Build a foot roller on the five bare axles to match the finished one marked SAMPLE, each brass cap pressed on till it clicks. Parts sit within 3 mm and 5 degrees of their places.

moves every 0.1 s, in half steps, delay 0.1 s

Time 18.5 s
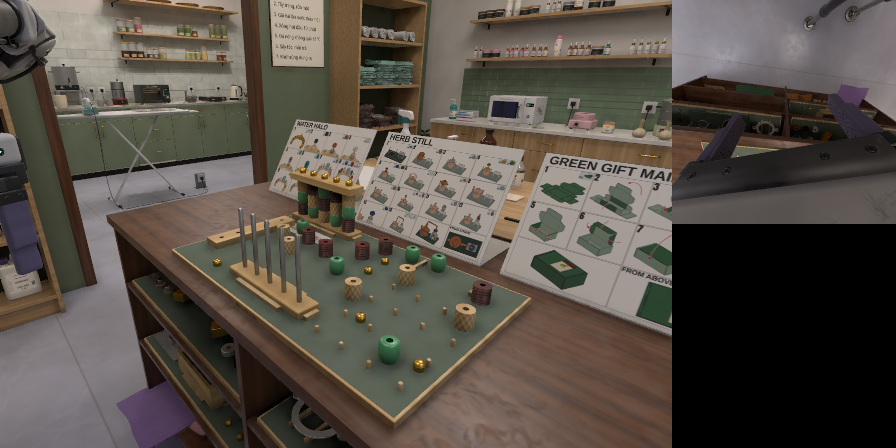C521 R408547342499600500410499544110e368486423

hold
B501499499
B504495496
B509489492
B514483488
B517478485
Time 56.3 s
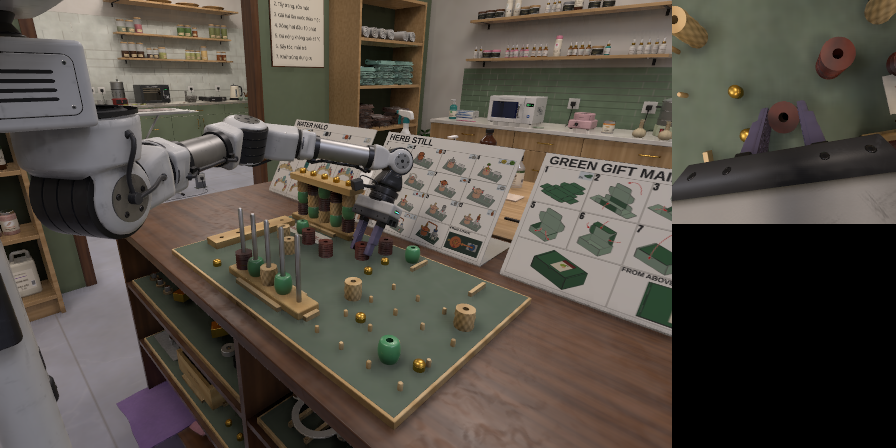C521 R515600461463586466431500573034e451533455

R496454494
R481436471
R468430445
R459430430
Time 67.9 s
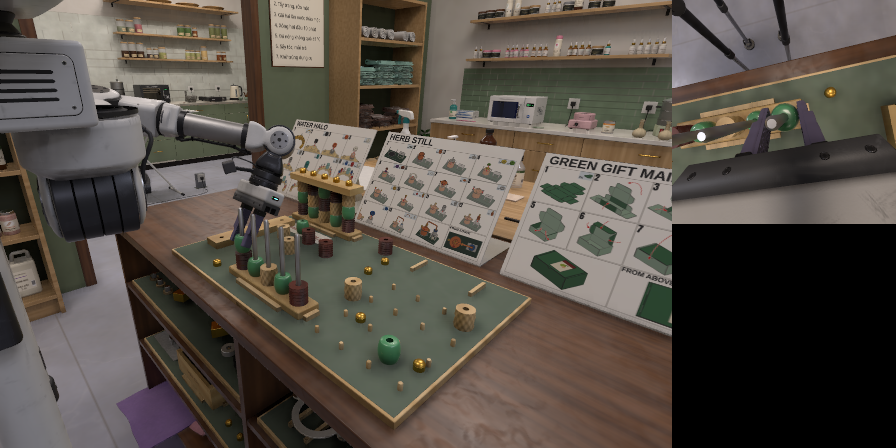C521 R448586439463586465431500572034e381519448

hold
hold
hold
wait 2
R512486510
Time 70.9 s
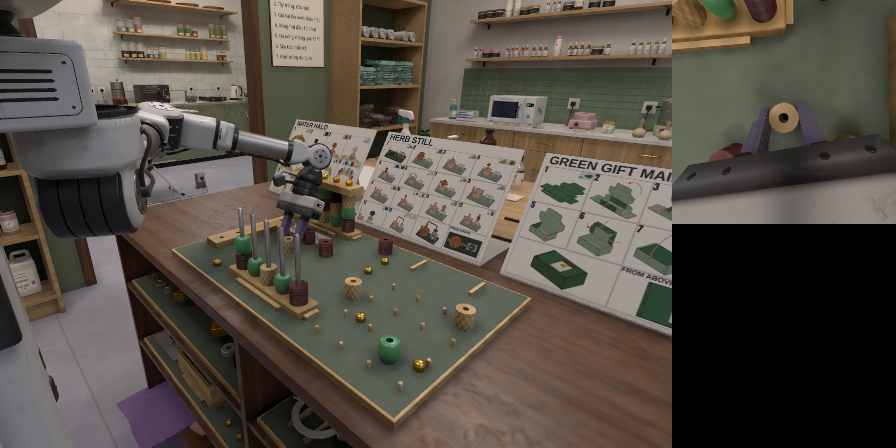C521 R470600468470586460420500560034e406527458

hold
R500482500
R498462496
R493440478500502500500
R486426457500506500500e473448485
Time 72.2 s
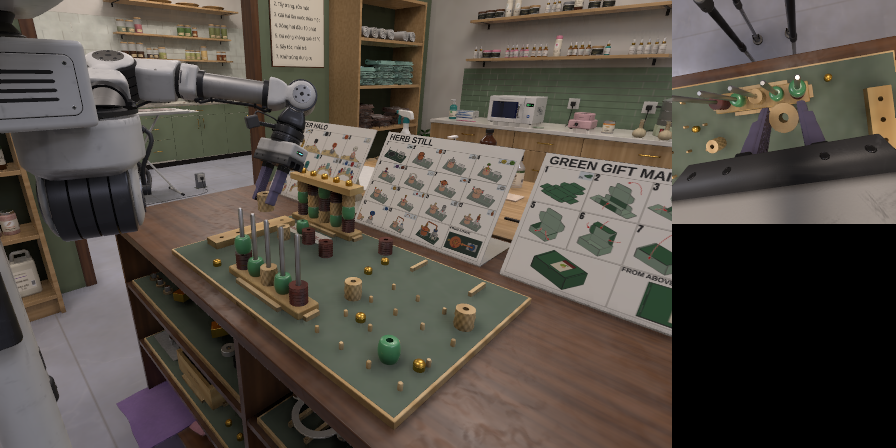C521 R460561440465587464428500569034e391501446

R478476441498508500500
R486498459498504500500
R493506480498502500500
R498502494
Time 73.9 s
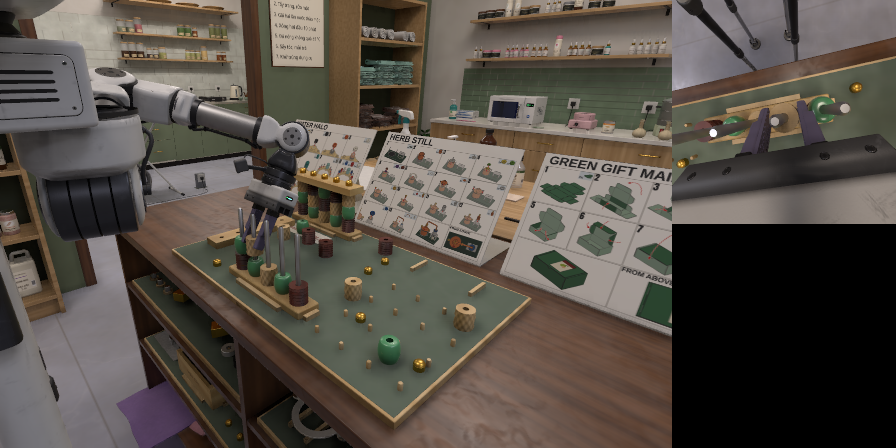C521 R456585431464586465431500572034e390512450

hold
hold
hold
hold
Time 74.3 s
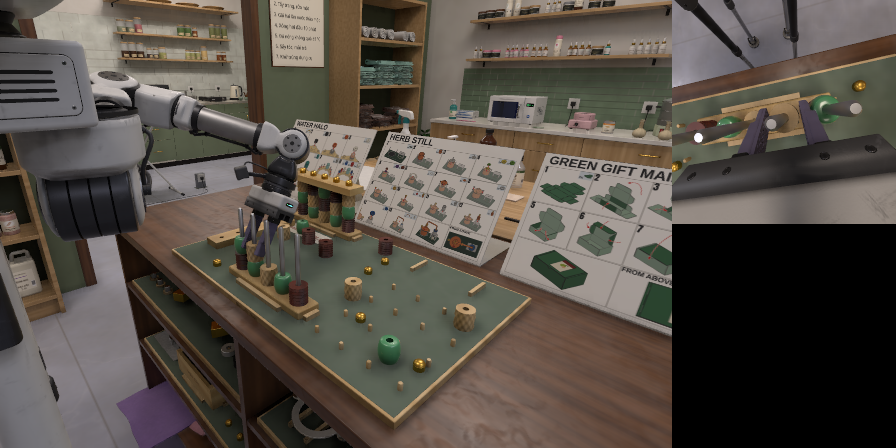C521 R456586431464587466431500572039e390512450

hold
hold
R512486510
R525472523
R545464534500498500500
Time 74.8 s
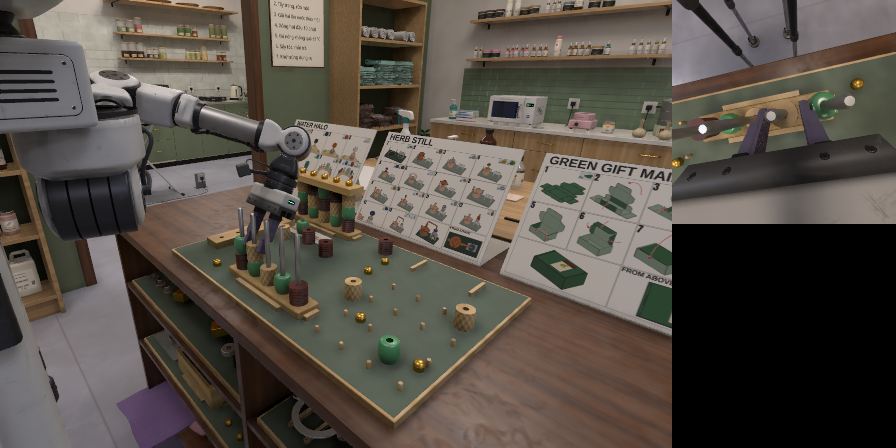C521 R459583433464587466431500572039e392512450

R562464543500492500500
R578476545500486500500e567498519
R588490546500482500517e575502519
R592496544500480500500e579510517
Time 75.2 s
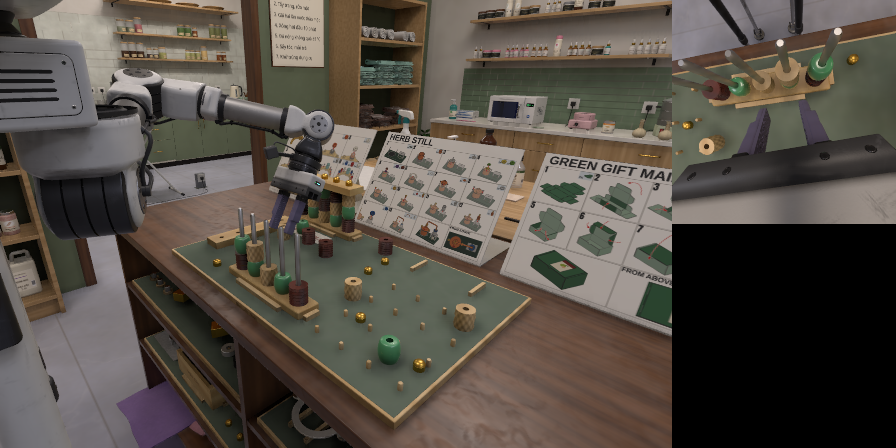C521 R475578442467586462425500566039e406511454

R594498544500478500500e579516515
R596502544500478500500e582518511
R596504546502478498500
R594508546502480498500
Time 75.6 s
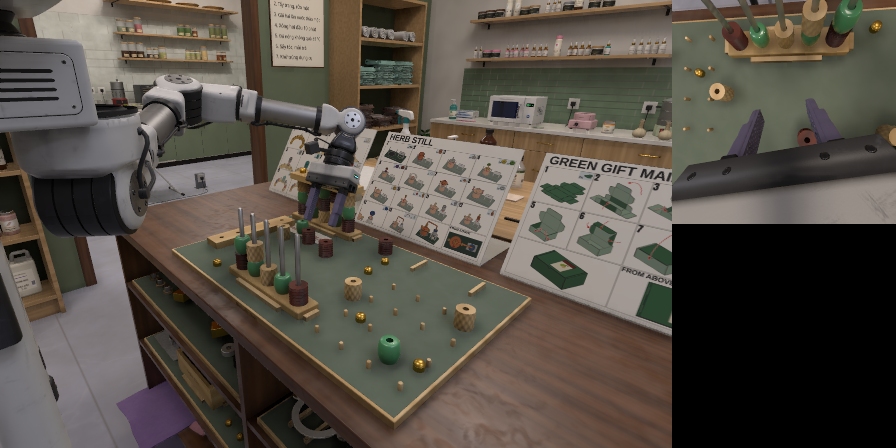C521 R496578452473586457415500553056e424515457

R594512546500480500500
R594518544500478500500
R592524544502478500500
R588532542502480500500
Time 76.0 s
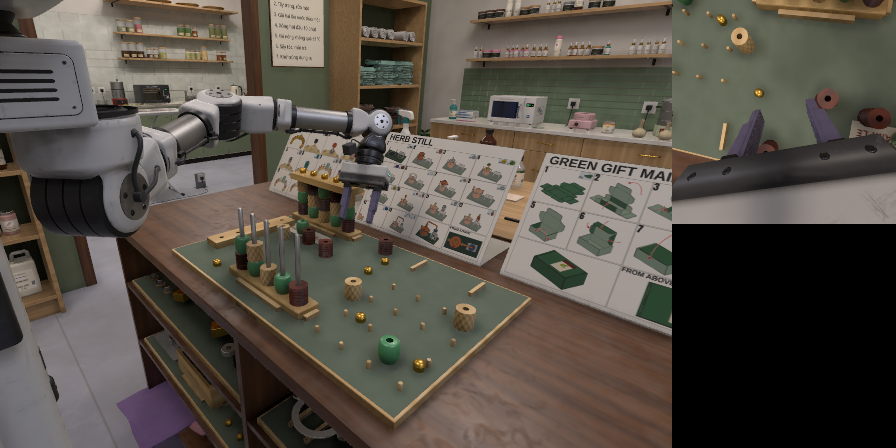C521 R516581462480586453408500539056e444522456

R580540539502482500500
R561538530502486498500
R539532520502490498500
R518518509
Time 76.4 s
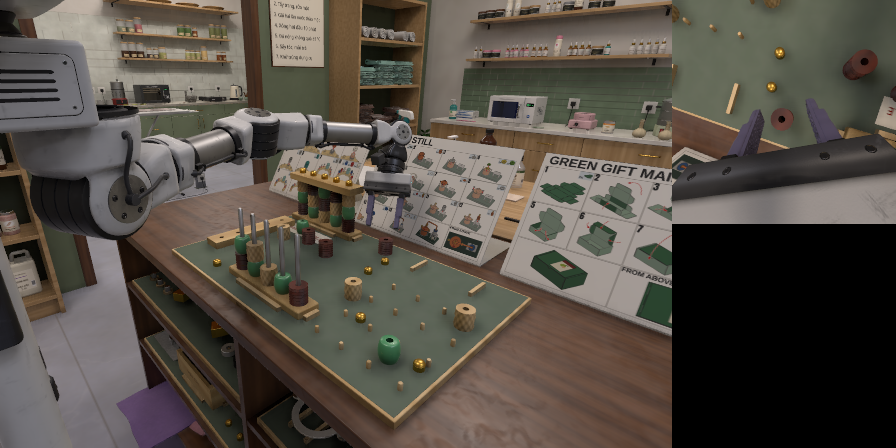C521 R530588468485586451404500529056e460530451

R506506502
R500502502
hold
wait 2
R502518496
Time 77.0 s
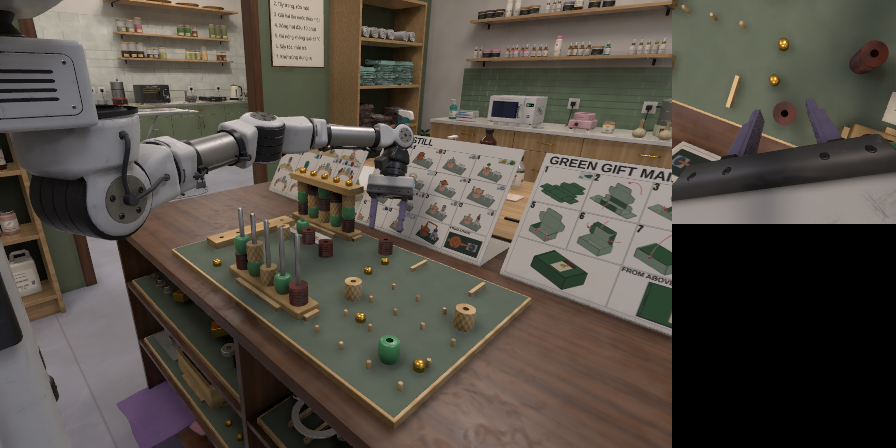C521 R530589468486587452404500528056e461531451

R502536492
R502548494
R500546498500500500466
R500534498
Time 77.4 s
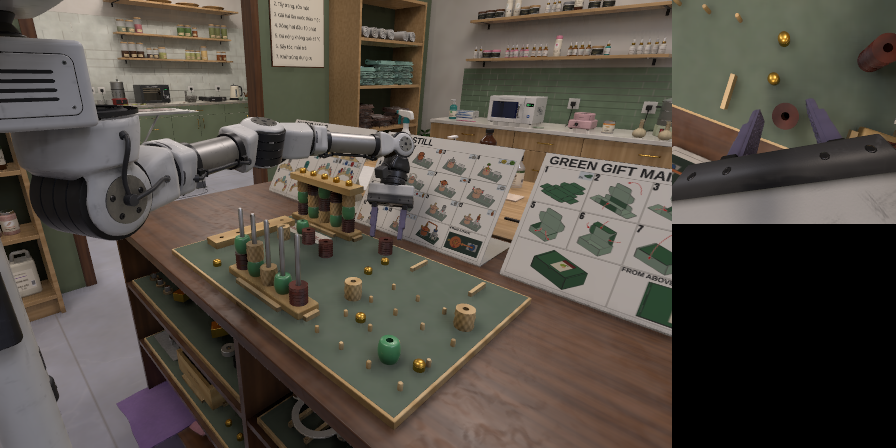C521 R531596467486587452404500528056e461536451

R500518500
hold
hold
hold
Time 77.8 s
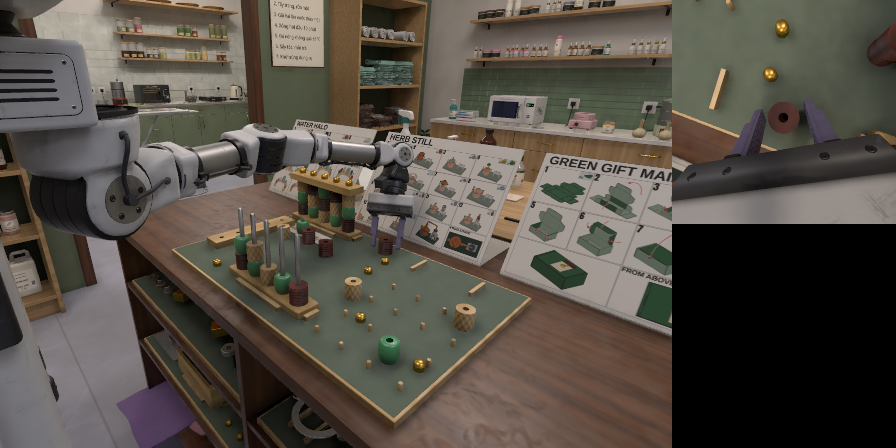C521 R531600467486587452404500529036e461537451

hold
hold
hold
R498478498e496482502
R490458494500502500500e484468507
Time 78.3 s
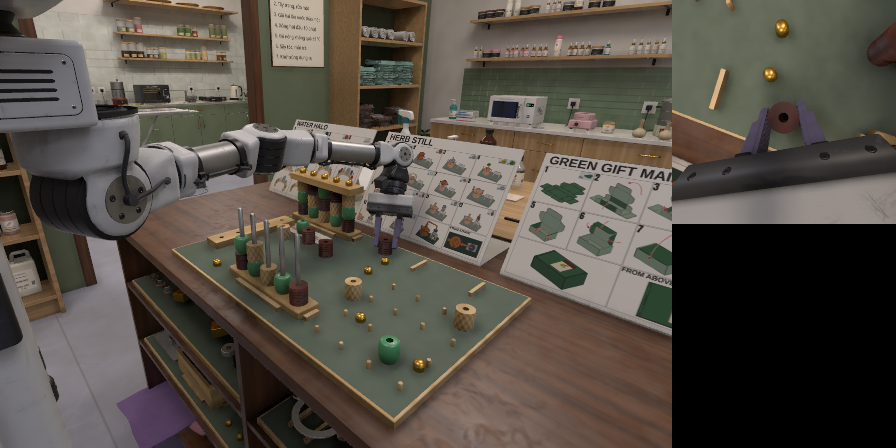C521 R530598467486586452404500529034e461535451

R465442477500508500500e449452520
R442438458500514500500
R426438449500516500500
R424440447498518500500
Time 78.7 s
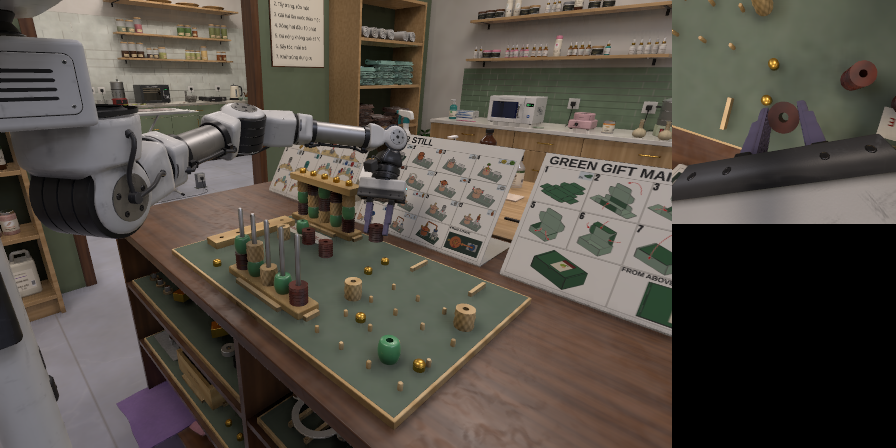C521 R519586459482587454407500537034e445524456

R422442445498518502500
R422444445498518502500e424450501
R420444445498518500500e422448495
R420444445498518500500
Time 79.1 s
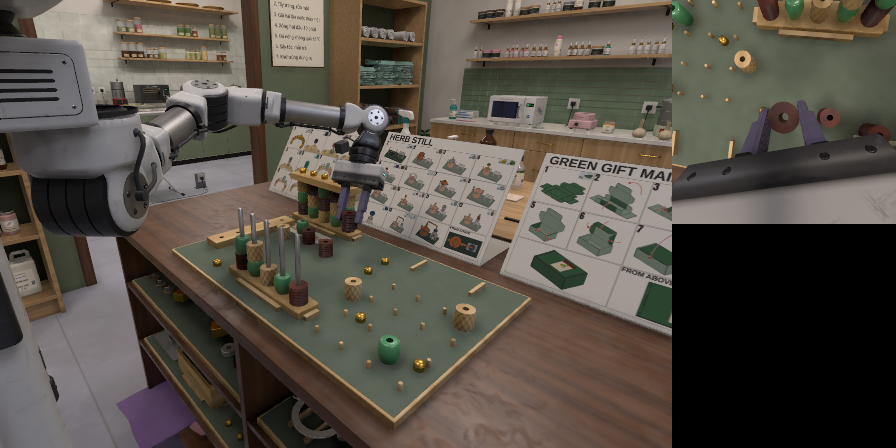C521 R502574448476587457413500549034e428513456

R420448443498518502500
R418452443498520502500
R418454441498520500500e429462481
R416458441498520500500e429462477
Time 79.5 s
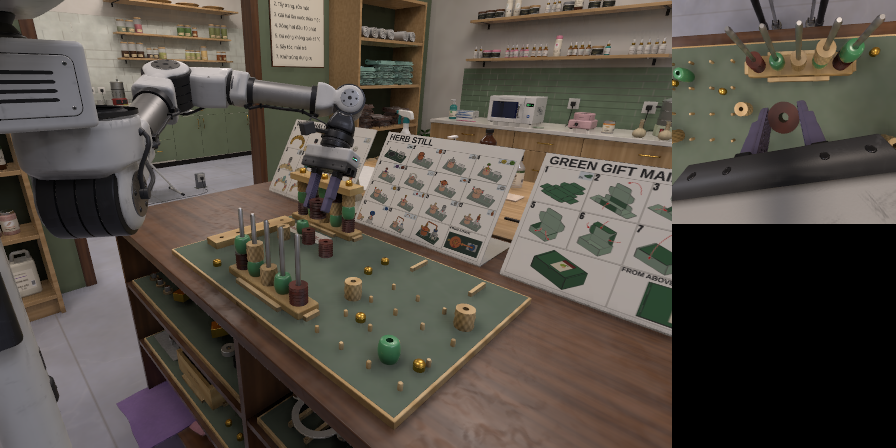C521 R485564435470587461421500561034e412505453

R414466440498520502500e431474477
R418476443498518502500e433482477
R434486453498516500500e447488480
R453496468500512500500
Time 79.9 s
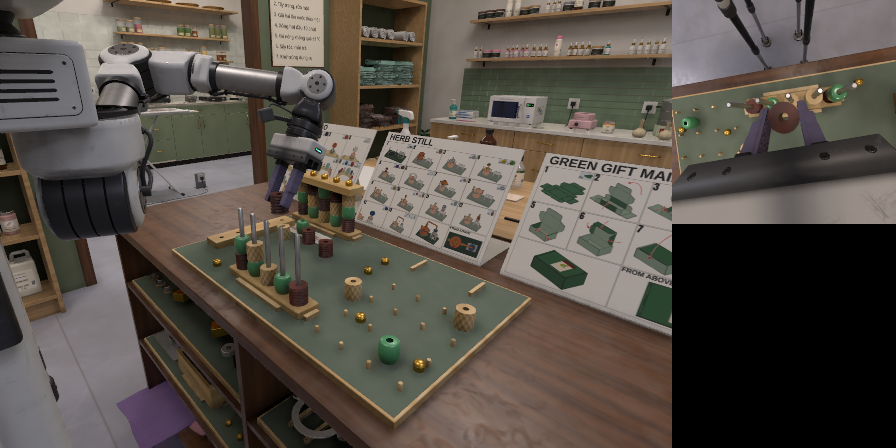C521 R467558424465587465429500571034e398500448

R477500485
R494500496
hold
hold
R498510500
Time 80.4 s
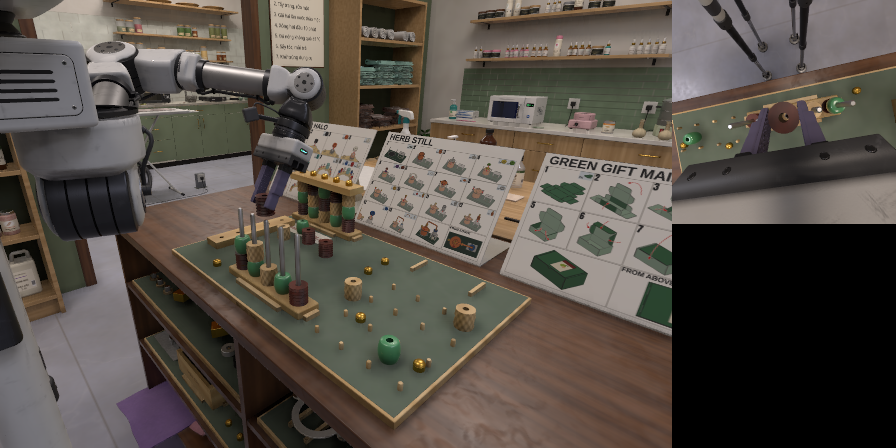C521 R465558422464587466431500572034e396500447

R498524502
R498534502
R500540500
R500558500e508520510
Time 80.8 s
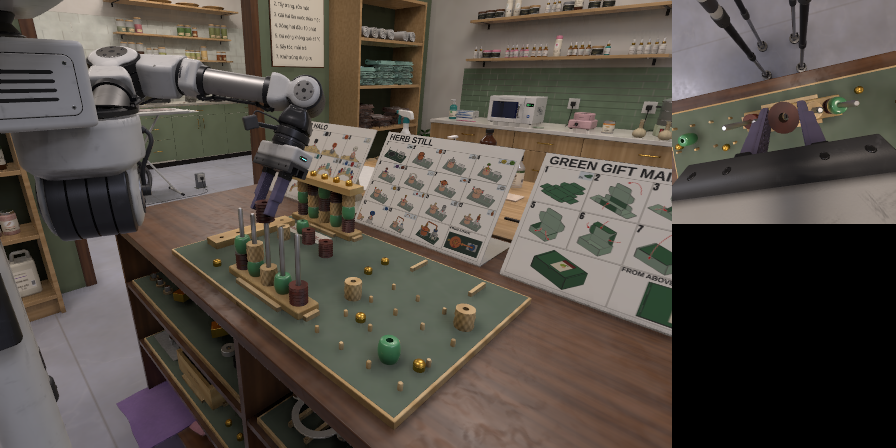C521 R464564422464587466431500572034e396503449

R500576500
R500580500
R500574500
R500556500
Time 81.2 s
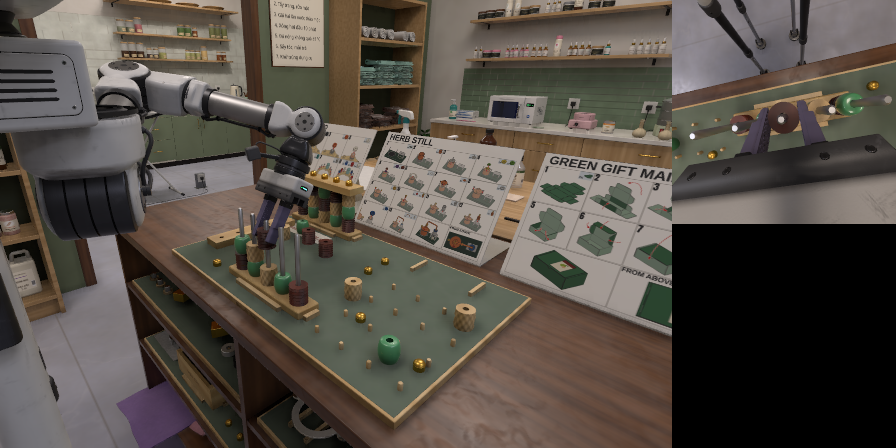C521 R464580422464586465431500572034e397511452

R500536500500500500510
R500518500500500500505
hold
hold
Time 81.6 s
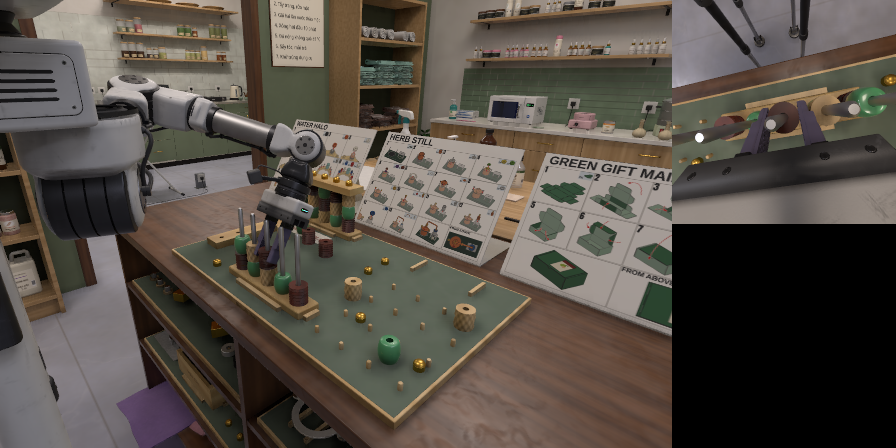C521 R464587422464586465431500572034e398514453

hold
hold
hold
hold
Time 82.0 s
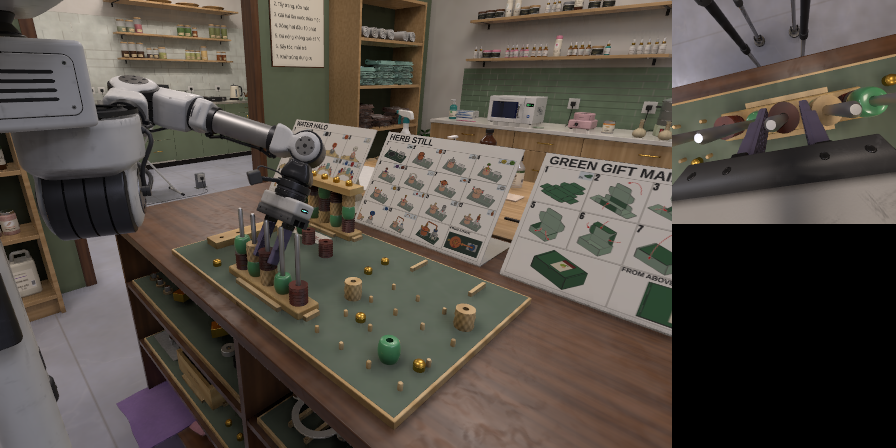C521 R464586422464587465431500572039e398514453

R512486510
R523474521e520484501
R537468526e532482503
R547472522500500500517
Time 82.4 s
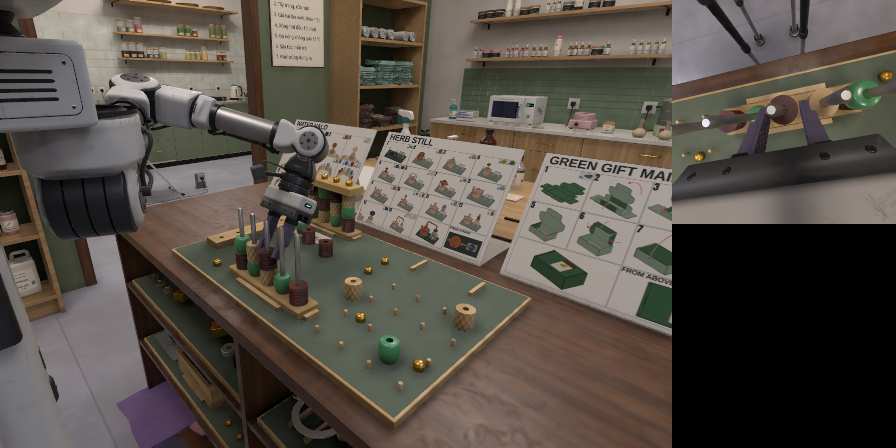C521 R467583425464587465431500572039e402512454

R566492503
R583512481
R591524470
R593528468e602518506
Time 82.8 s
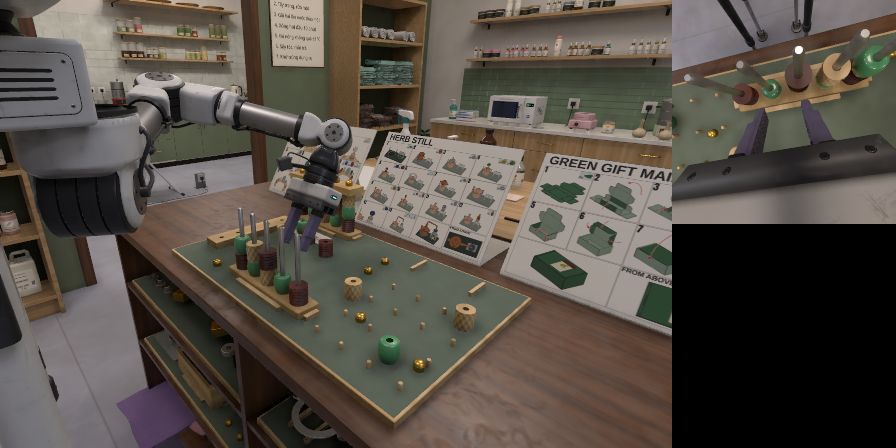C521 R483582424464586465431500572056e419515457

R593526468
R587524469
R569520477
R547514486
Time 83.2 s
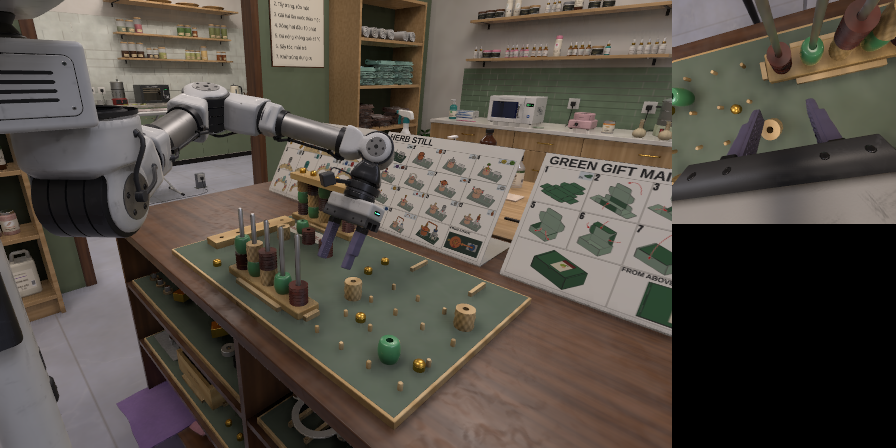C521 R502587417463586465431500572056e438519456

R522506493
hold
R500500500
hold
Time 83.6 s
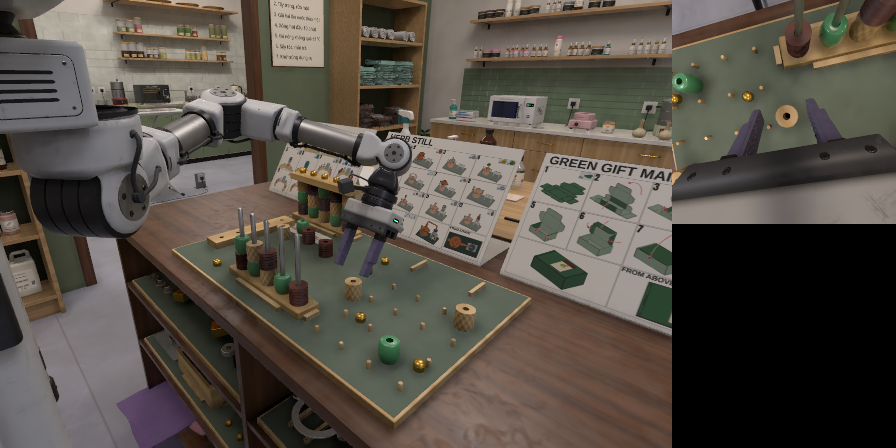C521 R506589416464587465431500572056e441520456

R500502500
R500518500
R500536500
R502546500
R500546500500500500466
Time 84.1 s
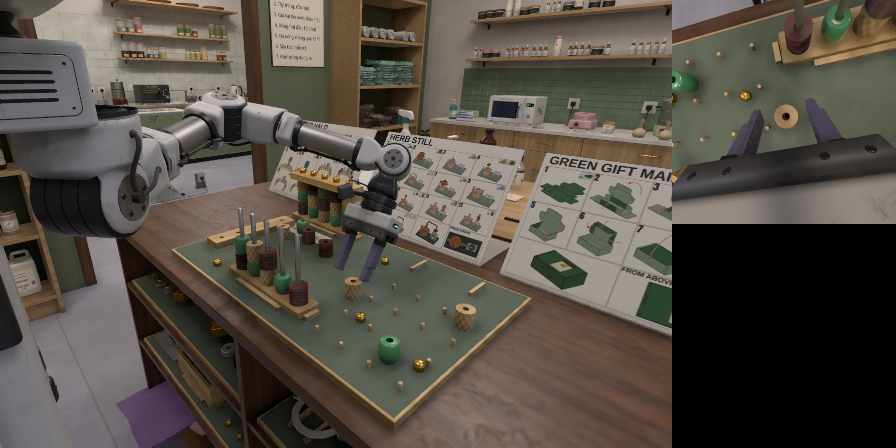C521 R507594416464587465431500572056e442524456

R500532498
R500518500
hold
hold
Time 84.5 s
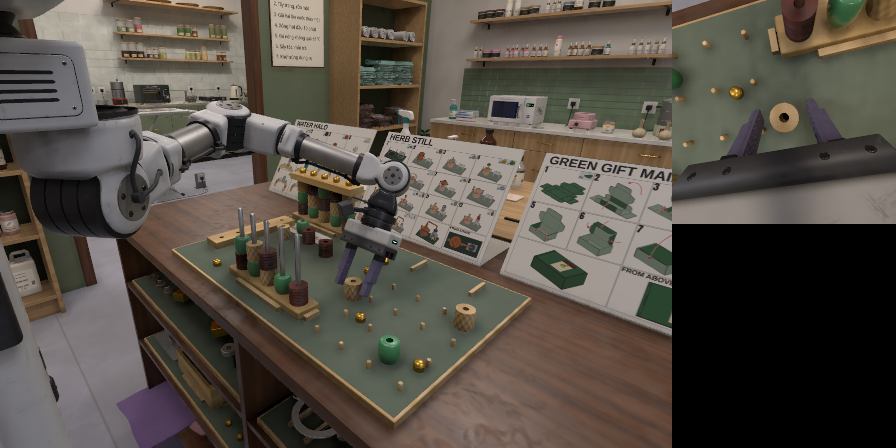C521 R507600416464587465431500572047e443526457

hold
hold
hold
hold
R498478500e498480498
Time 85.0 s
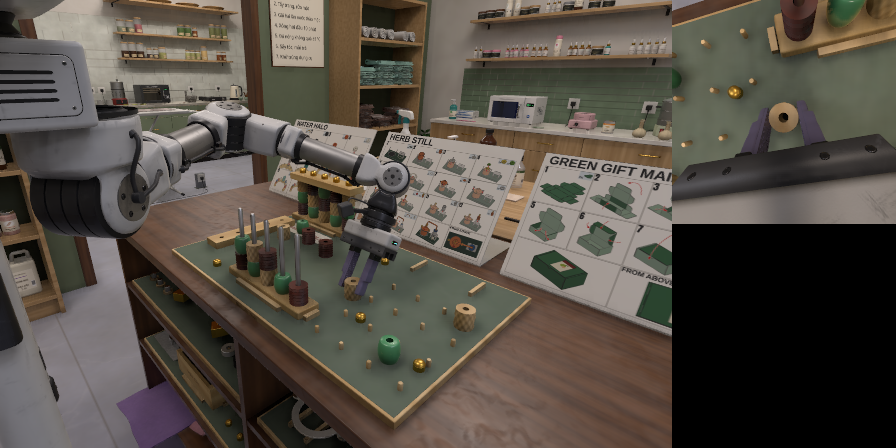C521 R507600416464587465431500572034e443526457

R496450500
R484424499
R468406497
R454400496
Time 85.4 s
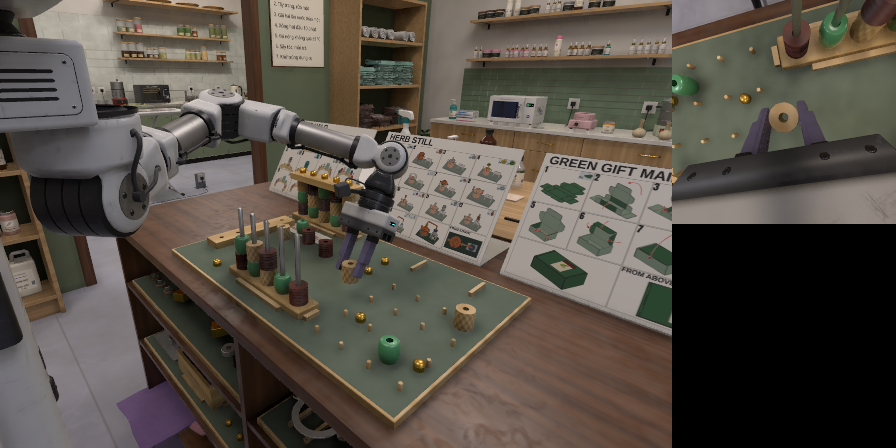C521 R503585415464587466431500572034e437517456

R446402496e442442492
R436408493e434442487
R428416493e427450485
R418430493e417462485
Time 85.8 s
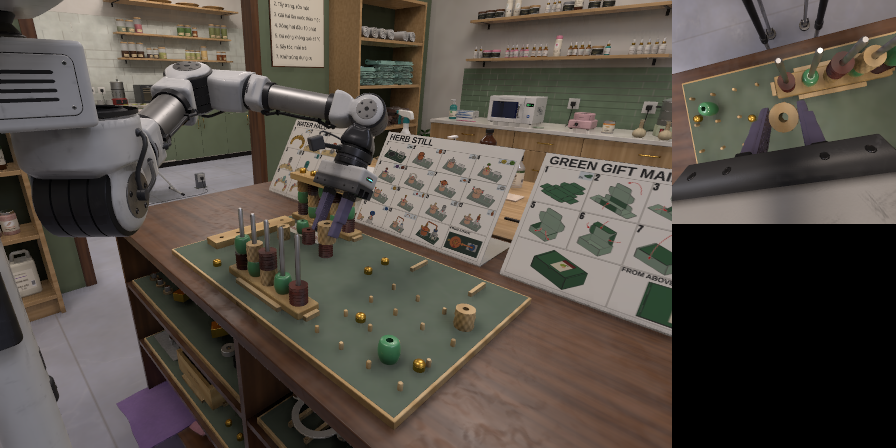C521 R490565414464587466431500572034e422505454

R412446492e411472484
R422472495e425484485
R444494496
R470502499
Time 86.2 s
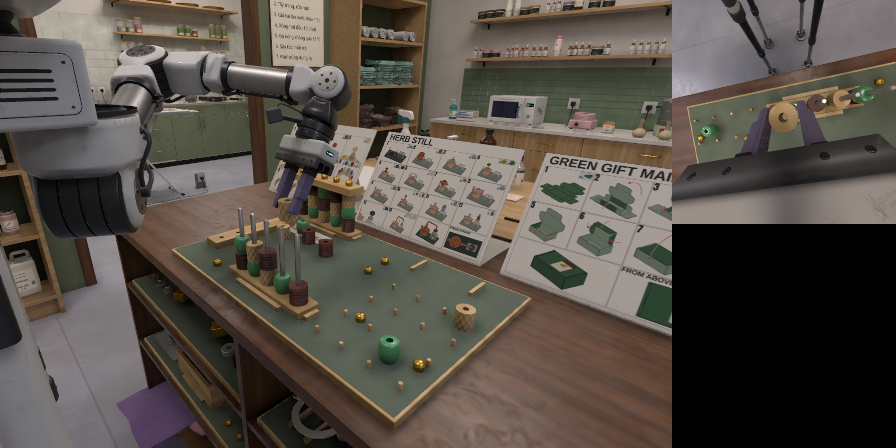C521 R474558413464587466431500572034e406501451

R490502500
hold
hold
R502512502
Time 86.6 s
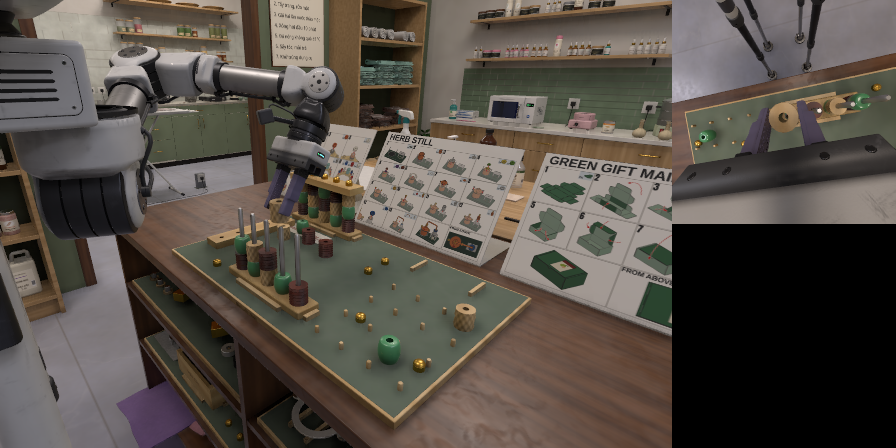C521 R472558413464586465431500572034e405502450

R502524502
R500532502
R500540502
R500560500e506524510
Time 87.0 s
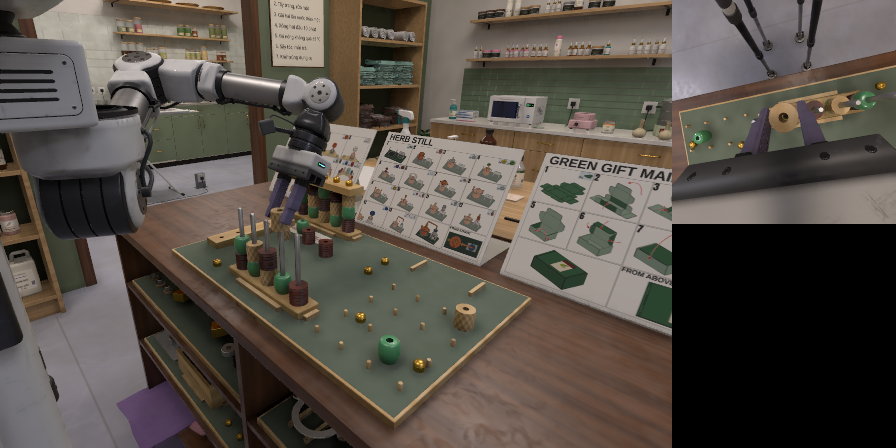C521 R472565413464586465431500572034e406505452

R500576500e510530512
R500580500e514534513
R500574500
R500556500
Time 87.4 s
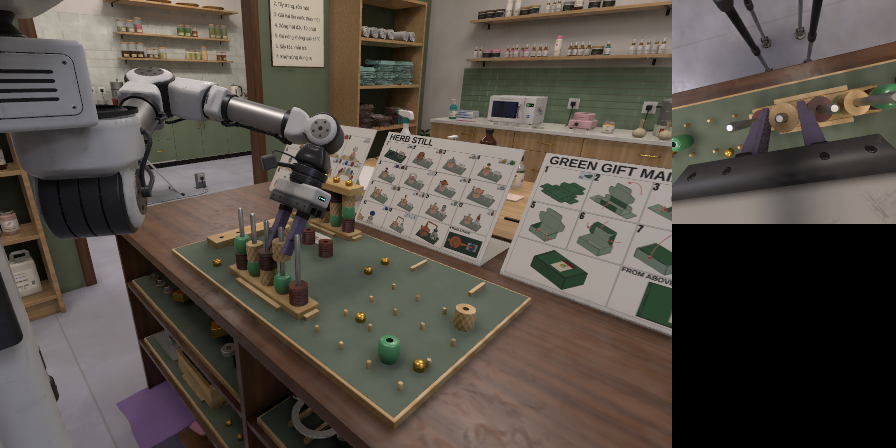C521 R472581413463586465431500572034e408512455

R500536500502500500510
R500516500500502500505
R500504500
hold
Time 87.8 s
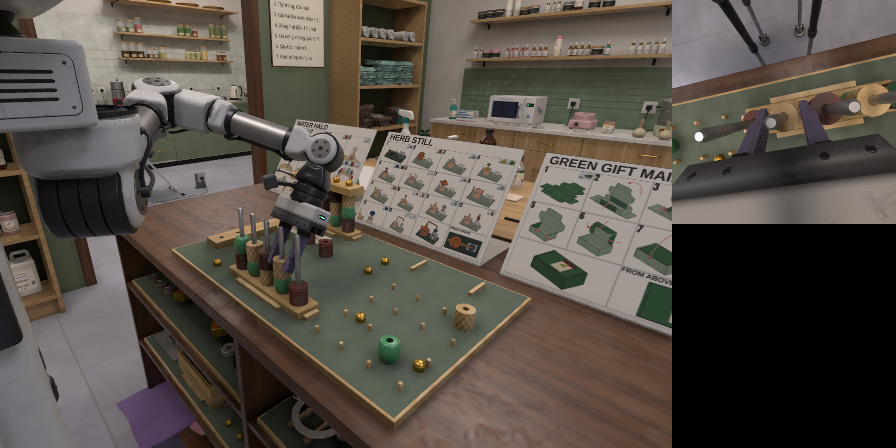C521 R473586413463586465432500573043e409515456

hold
hold
hold
hold
R512486510
